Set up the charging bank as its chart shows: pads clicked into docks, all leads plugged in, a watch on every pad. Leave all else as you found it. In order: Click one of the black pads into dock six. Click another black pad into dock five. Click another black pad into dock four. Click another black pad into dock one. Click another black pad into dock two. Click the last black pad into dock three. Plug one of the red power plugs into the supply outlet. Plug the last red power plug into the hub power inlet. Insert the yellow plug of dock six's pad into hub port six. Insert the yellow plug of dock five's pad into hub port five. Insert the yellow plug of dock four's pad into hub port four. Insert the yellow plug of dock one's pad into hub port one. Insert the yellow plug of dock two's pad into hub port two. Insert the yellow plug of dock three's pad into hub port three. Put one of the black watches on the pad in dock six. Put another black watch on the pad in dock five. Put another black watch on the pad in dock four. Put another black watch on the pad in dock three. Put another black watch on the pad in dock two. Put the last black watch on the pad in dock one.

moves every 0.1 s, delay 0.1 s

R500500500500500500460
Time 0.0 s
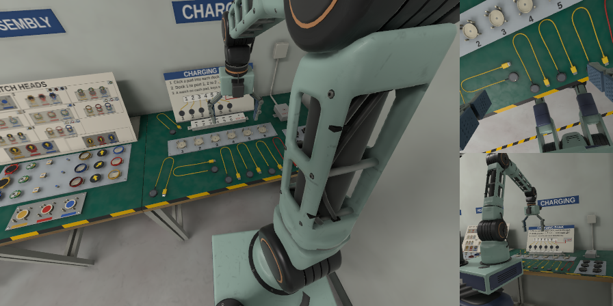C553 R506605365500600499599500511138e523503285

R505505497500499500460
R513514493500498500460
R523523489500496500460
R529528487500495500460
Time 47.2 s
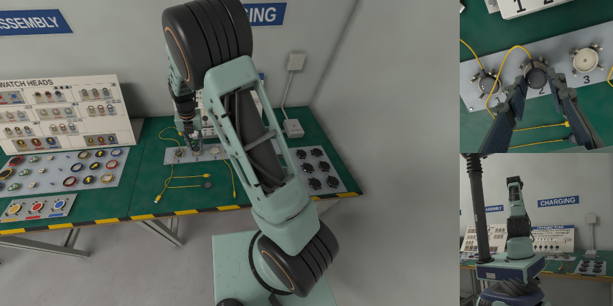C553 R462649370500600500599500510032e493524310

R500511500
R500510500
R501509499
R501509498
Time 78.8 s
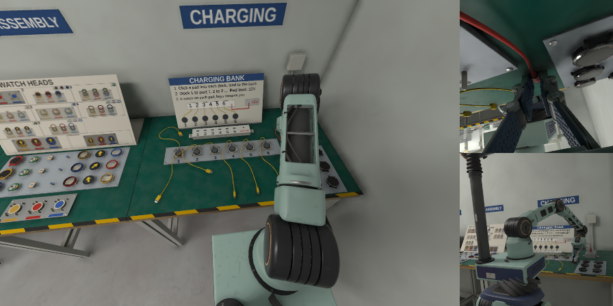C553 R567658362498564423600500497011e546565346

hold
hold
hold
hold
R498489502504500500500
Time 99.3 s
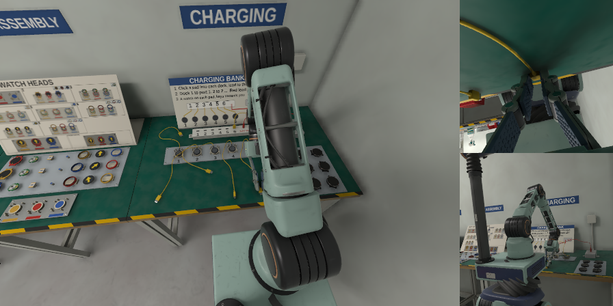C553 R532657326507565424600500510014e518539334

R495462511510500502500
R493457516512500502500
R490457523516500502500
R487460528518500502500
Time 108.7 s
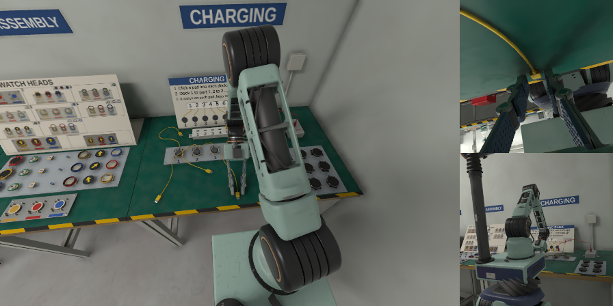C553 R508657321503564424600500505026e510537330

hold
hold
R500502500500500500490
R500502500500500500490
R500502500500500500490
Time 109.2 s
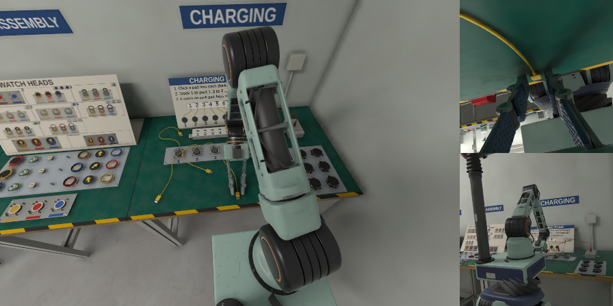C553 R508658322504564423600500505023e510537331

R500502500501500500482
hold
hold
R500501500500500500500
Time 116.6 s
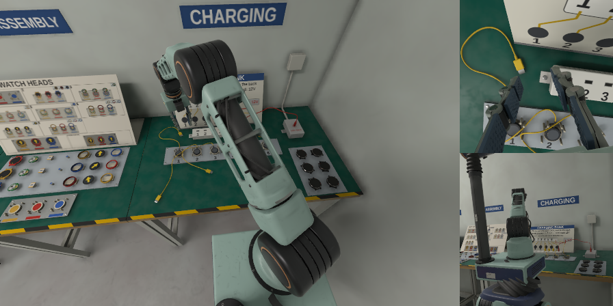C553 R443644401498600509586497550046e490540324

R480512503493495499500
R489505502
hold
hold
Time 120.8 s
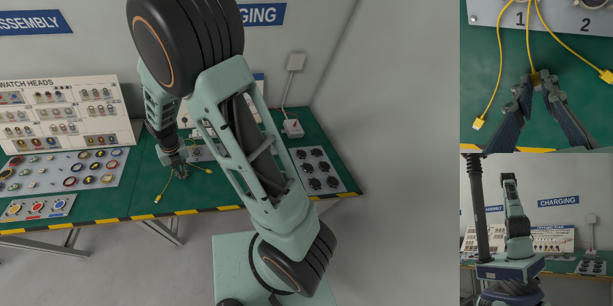C553 R451657339500600500590500544014e490519299

R500503500
hold
hold
hold
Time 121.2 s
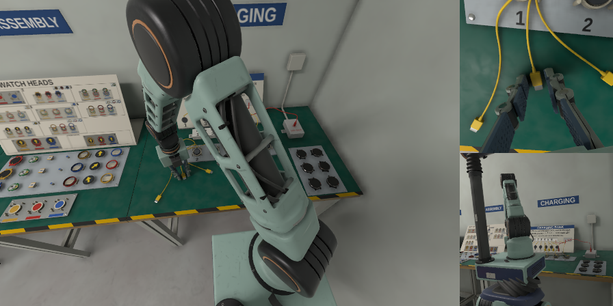C553 R451658339500600500590500544027e489520300

hold
R500489500499500500500
R500480501497501499521
R500482502490501495500
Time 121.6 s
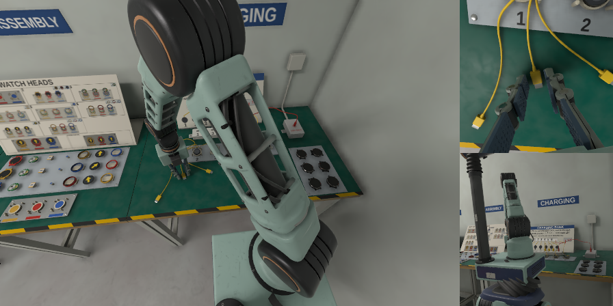C553 R451655339500600499590500544027e490519299

R499490503482500491500
R498497504477500488500
R498500504475500488500
R498502503475500488500
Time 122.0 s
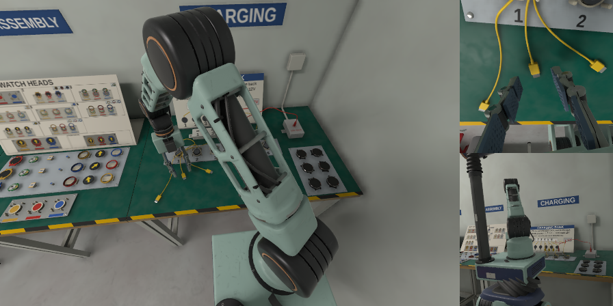C553 R450650341514595472590499544048e488526308

R499502503476500488500
R498502503477500489500
R499502503479500490500
R500502502483500492500
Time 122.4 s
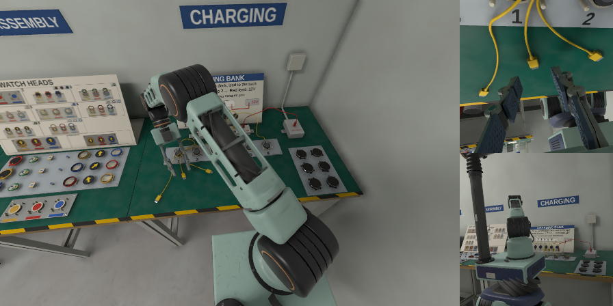C553 R449650342529576442590500544048e480551324

R500502500488500494500
R500501499493500497500
hold
hold
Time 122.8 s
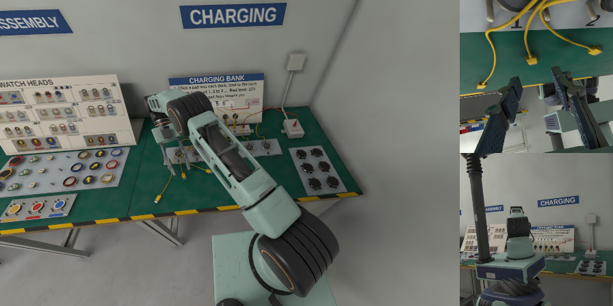C553 R449651343534564431590500545048e477569330

hold
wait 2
R499508501500502499477
R499515502
R500514502500502500500
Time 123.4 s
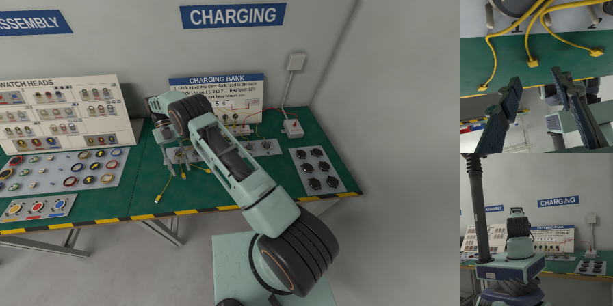C553 R449653343533564431590500543045e477571330

R500510501
R500508500
R500507500
R500504500
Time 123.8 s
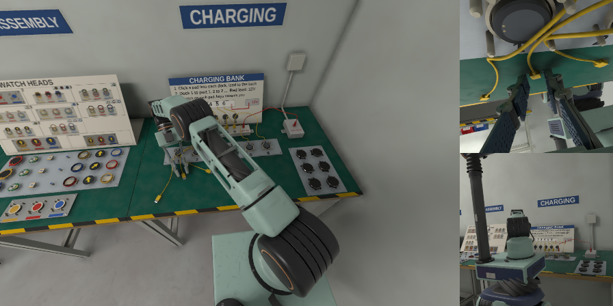C553 R449657343532564430591500542025e477575331

hold
hold
R500502500501500500490
R500502500501500500490
R500502500500500500490
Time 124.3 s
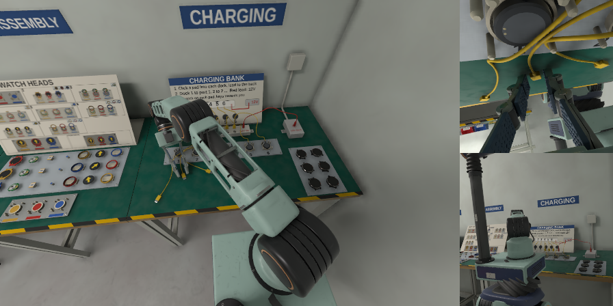C553 R449658343532564430591500542024e477575331

R501502501500500500484
hold
hold
hold
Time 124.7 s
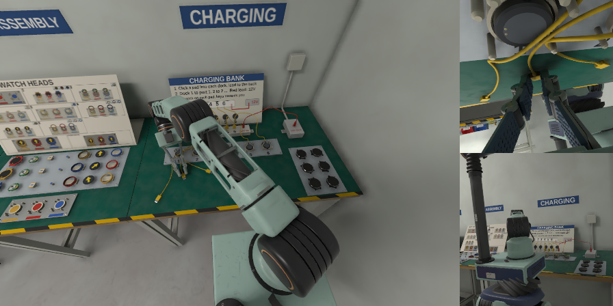C553 R449658343532564430591500542015e477575331

hold
hold
hold
R500489503503500500500
R501475505507500500500
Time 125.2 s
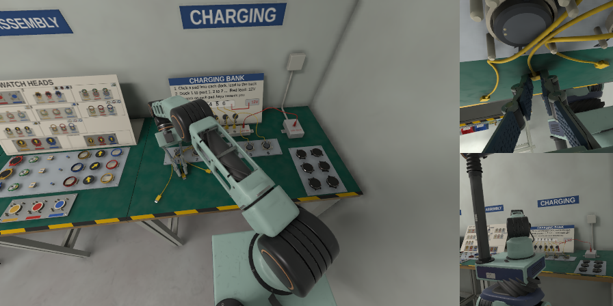C553 R449658343532564430591500542014e477575331

R502462508511500501500
R503455513514501502500
R503454519518502503500
R504455524522502504500
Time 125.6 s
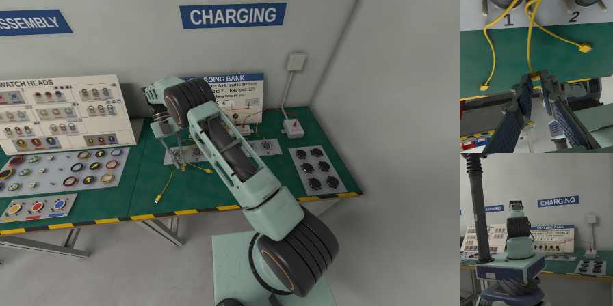C553 R450643347530574440591495541014e480556327

R506460528525502505500
R506464531527503505500
R507469534528504506500
R507475536528503507500
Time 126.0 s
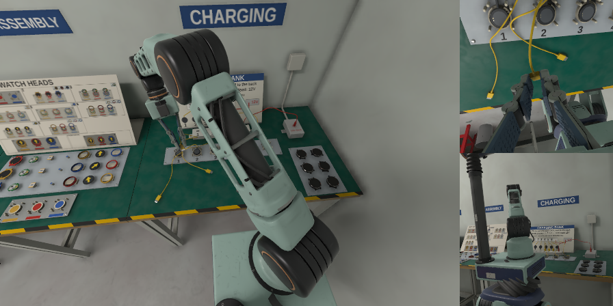C553 R452626359522593471593488533014e487532314

R507485536528503507500
R507493538529504508500
R507504538528504509500
R508512539528503510500
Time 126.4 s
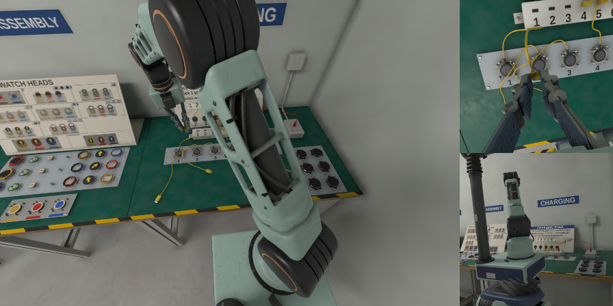C553 R455619375511599511597487522014e495517301

R507519539527503511500
R507523536525503511500
R505528528521502509500
R503531519516502506500
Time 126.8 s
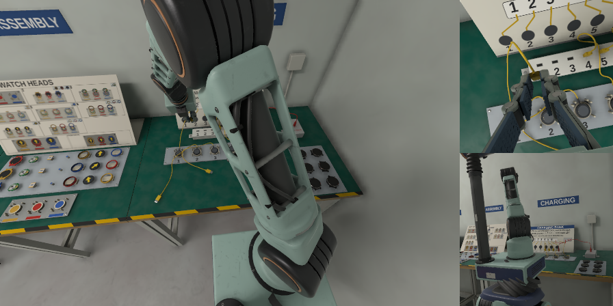C553 R459626392498588548599495513014e495514295

R502529511510501504500
R501527505506501502500
R501524502503501501500
R500520500502500500500
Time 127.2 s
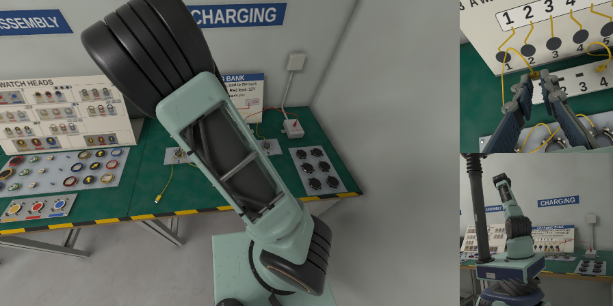C553 R460638397493578562599500511014e481522293

R500512500501500500500
R500504500
hold
hold
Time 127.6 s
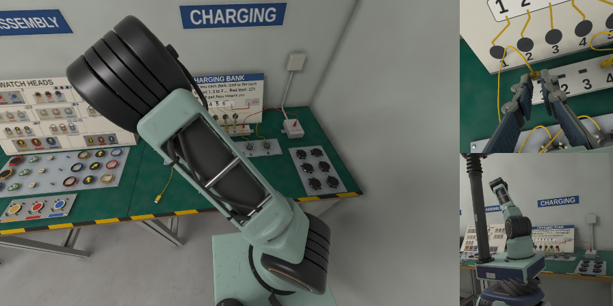C553 R460644397493577564599500511014e475527293

R501507501
R502513502500501499500
R501512502
R500508500
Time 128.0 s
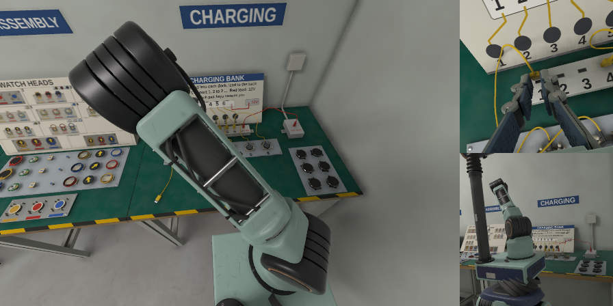C553 R461646398494577564600500510014e473529294

R500506500
R500505500
R500505500
R500507500
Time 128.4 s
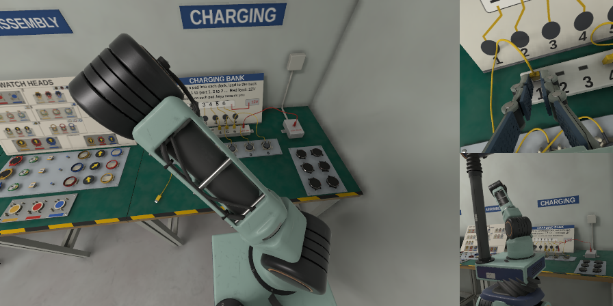C553 R461649398494577564600500510014e471531294

R500509500500500500500
R501512500
R501514499
R501516499
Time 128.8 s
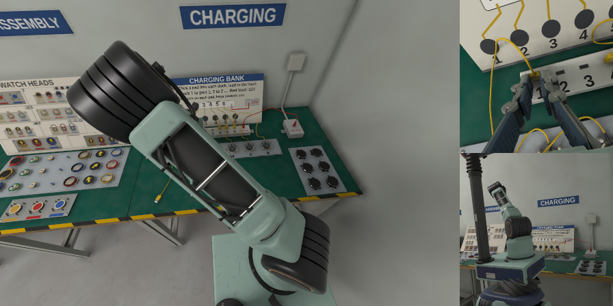C553 R460650398493576565600500510014e469533294

R501513498
hold
hold
R501507499
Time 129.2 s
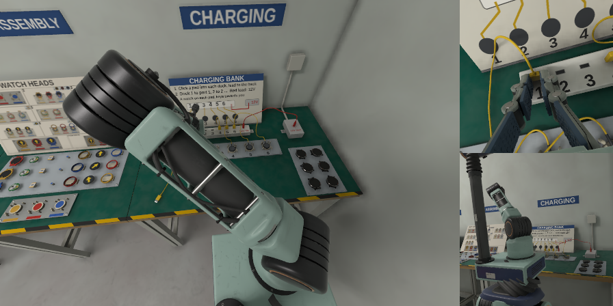C553 R460651399493575566600501510014e467534294

R500502499497500499513
R500501499
hold
hold
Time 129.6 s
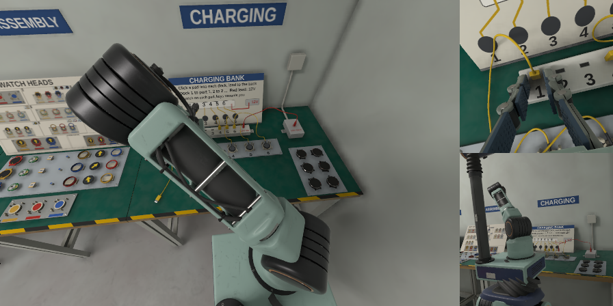C553 R461651398494576564600500510027e469533294

hold
R500500500
hold
hold
R500489493
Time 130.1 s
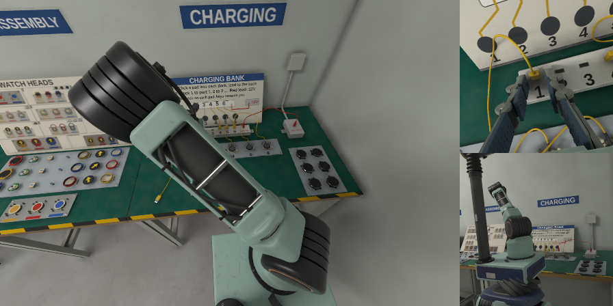C553 R461651398494576564600500510027e470533294

R500477486499500500521
R499470477496501501500
R497472471492502502500
R492478463484503505500
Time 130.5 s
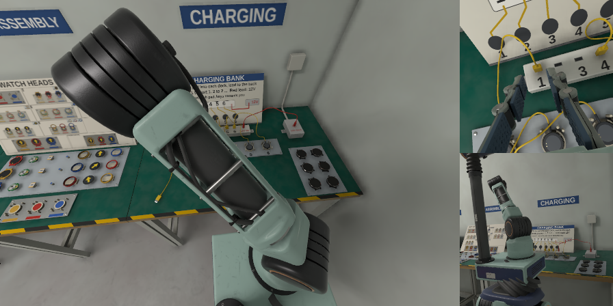C553 R460642390493579561600502509040e476525289

R487484458478505507500
R483487456474505508500
R480491453472505508500
R479494452470505508500
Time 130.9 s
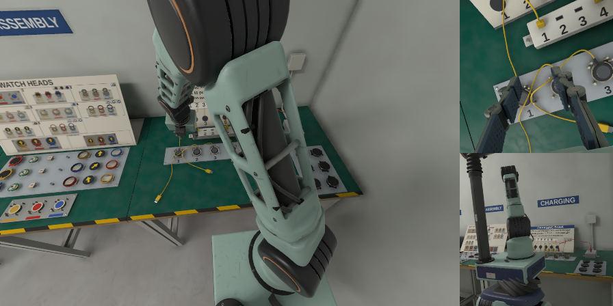C553 R454635372488593534599513499048e498512293

R479498452469505508500
R480503453469505506500
R479506452469505505500
R479511452469506504500e493519528
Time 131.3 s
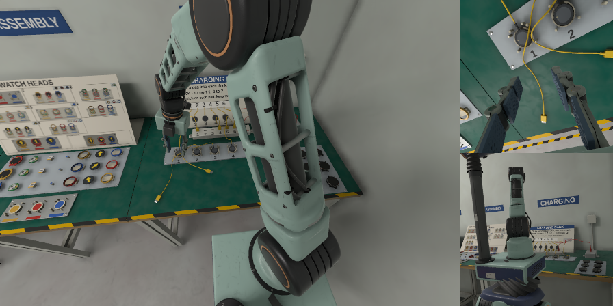C553 R445634351480598492597518484048e505513301

R481514454469506503500e490524531
R481517453468505502500
R482519456470505501500
R483521458472504501500
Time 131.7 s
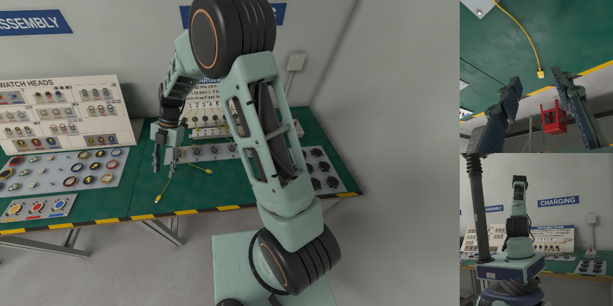C553 R437640331475584452595511469048e501523314

R485521463475504501500
R490521475482503500500
R495519488491502500500
R498511495
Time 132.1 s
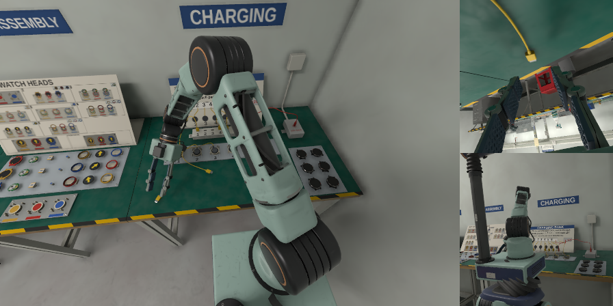C553 R432649318472566430593500463048e497538326

R499504498499500501500
hold
hold
R500507503501500500478
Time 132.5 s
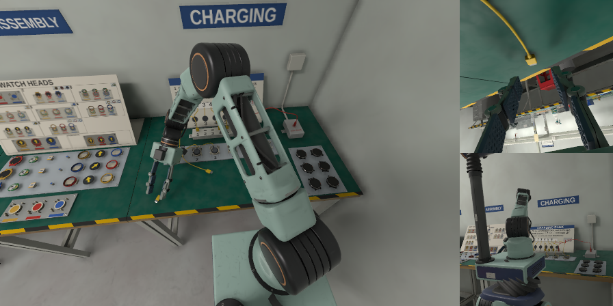C553 R431651317472564429593500463048e496542328

R501514504
R500514503
R500510501
R500508500
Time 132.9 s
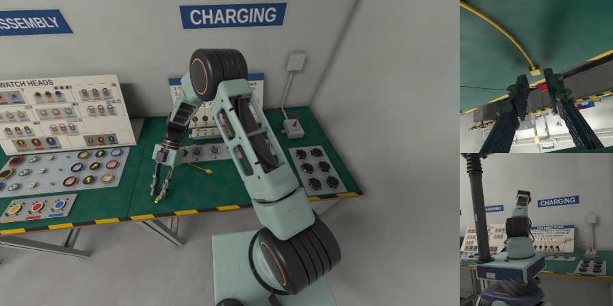C553 R431656318472564429593500463026e495545330

R500507500
R500504500
hold
R500502500500500500474
hold
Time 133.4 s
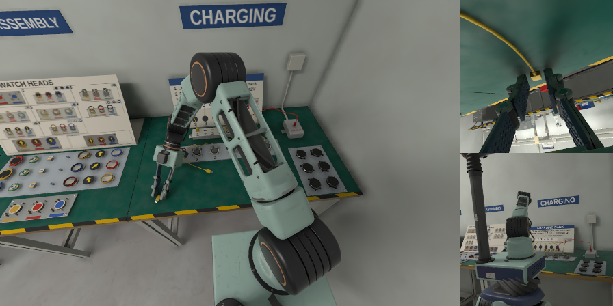C553 R431658318472564429593500463026e494546331

hold
hold
hold
hold
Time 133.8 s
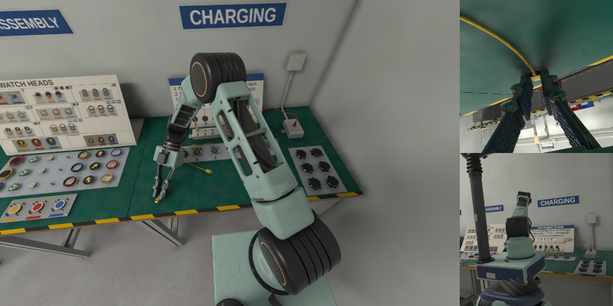C553 R431658318472564429593500463015e494547331

hold
hold
R501488504503500500500
R502474508507500500500
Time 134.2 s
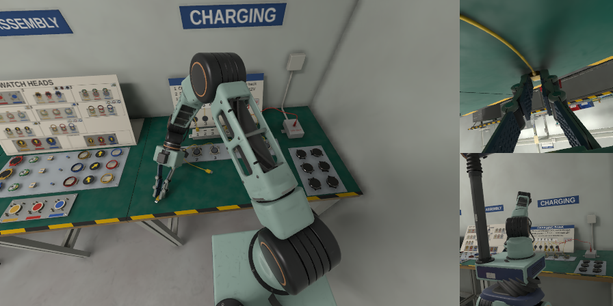C553 R431657318472564429593500463014e495547331

R506460513511499501500
R508455518514498501500
R512455525518497501500
R515460531520497500500
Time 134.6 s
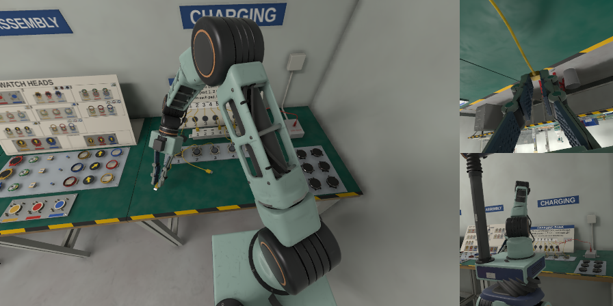C553 R434640325472576442593509465014e500531321

R517465537522497499500
R518469540523496499500
R520473543525495499500
R521476545526495498500
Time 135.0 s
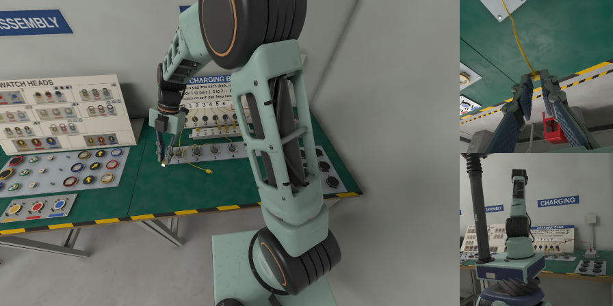C553 R442625341474592470595519475014e507516307

R522482546526496497500
R522488548526495497500
R523496549526495496500
R523503549525496495500
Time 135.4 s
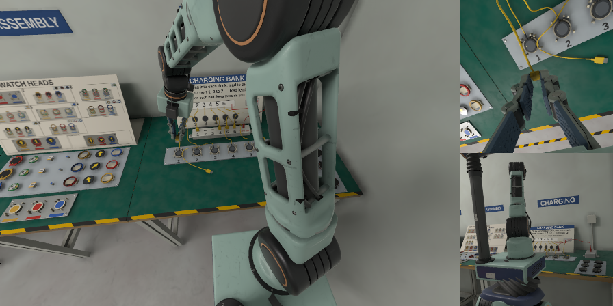C553 R452618362478598505597522491014e511509296

R523510549525496494500
R523514548524496493500
R522517547523497493500
R520520543521497494500
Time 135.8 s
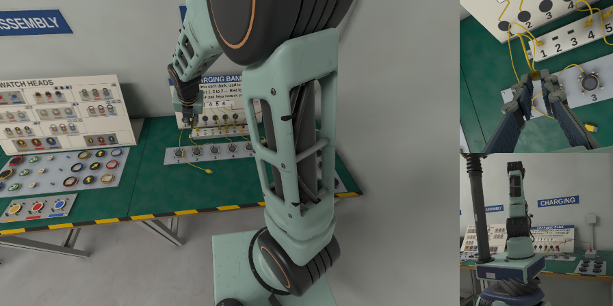C553 R462623383486591539599514503014e510509294

R517524536519497494500
R512528526515498495500
R507529515510498497500
R504528507507499498500
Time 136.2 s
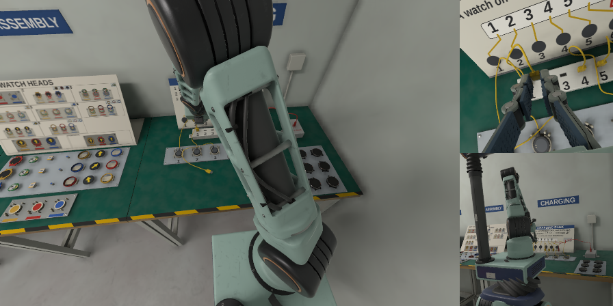C553 R469633397490580559599505510014e496514296

R503526503504500498500
R500521501503500498500
R500513500
hold
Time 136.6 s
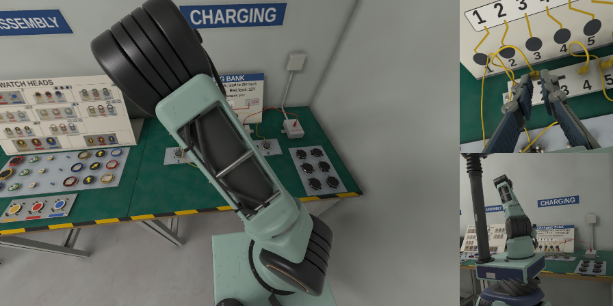C553 R470643399491577564599502511014e481523296

hold
hold
R501508500
R502513501
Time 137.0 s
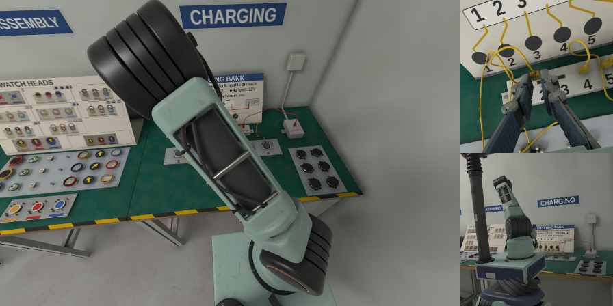C553 R470644399492576564599502511014e480524296

R501513501
R500508500
R500505500
R500505500
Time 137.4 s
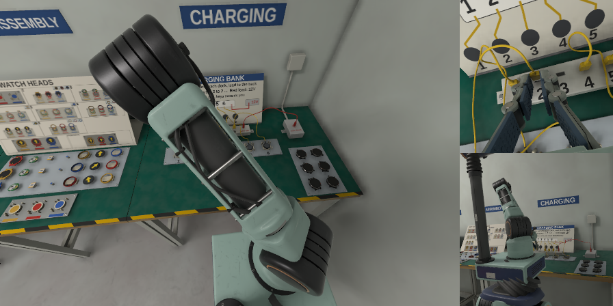C553 R470648399492576564599502511014e477528298

R500506500
R500507500
R500509499
R501512499
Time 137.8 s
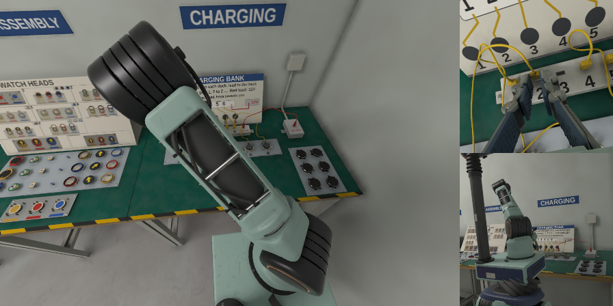C553 R470650399492576565599502511014e476529298

R501514498
R501517498
hold
hold
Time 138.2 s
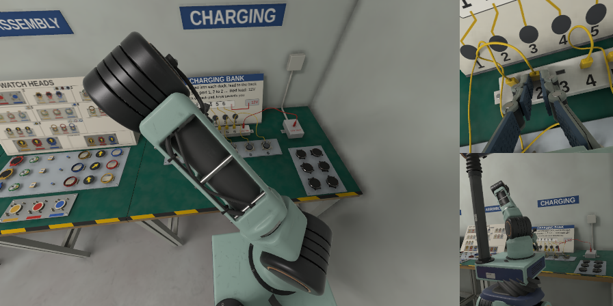C553 R470651400491574566599503511014e473532298

R501507499
R500502499496500499513
R501501500
hold
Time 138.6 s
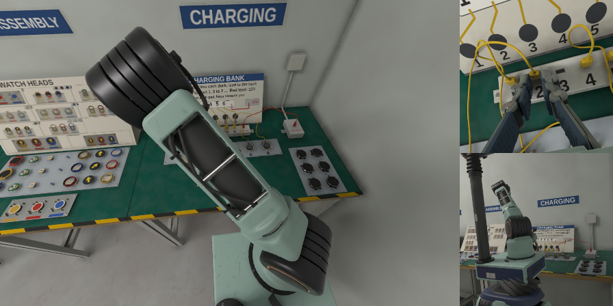C553 R470651398492576564599502511020e474530298

R500500500
hold
hold
R500500500
hold
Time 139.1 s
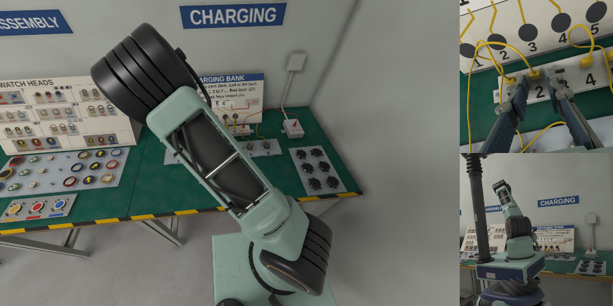C553 R470651399492577564599502511027e476530299

hold
R501488493
R502476485499500499521
R503469476496498494500
R503471471491495487500
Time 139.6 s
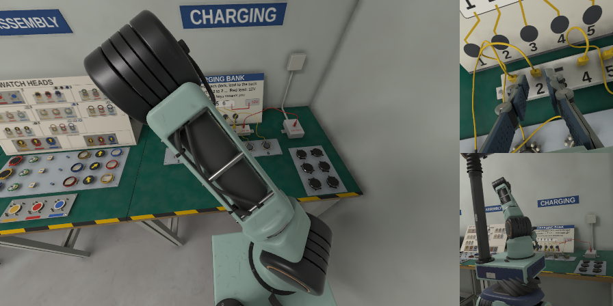C553 R470646396492577563599502511028e479525295

R503475469486492481500
R504481470484490478500
R503488471482489477500
R502493472481489477500
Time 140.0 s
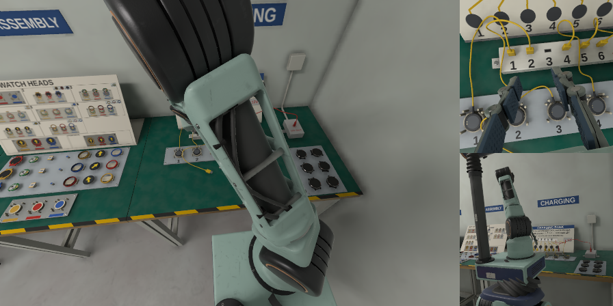C553 R472635383506587549595480523048e492514290

R502497473479488478500
R502501472477488479500
R502505473476489481500
R502509474476489482500
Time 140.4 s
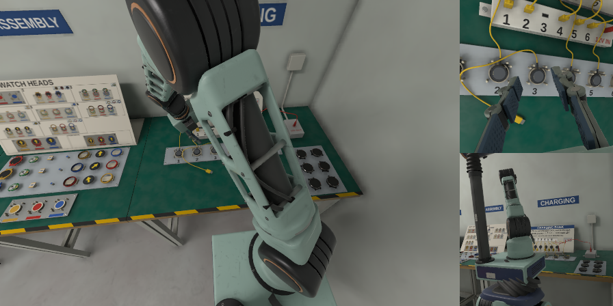C553 R473633370529592524579462549048e492516296

R502512474474489484500
R502514475473489486500
R503516476473490487500
R503517476473490487500
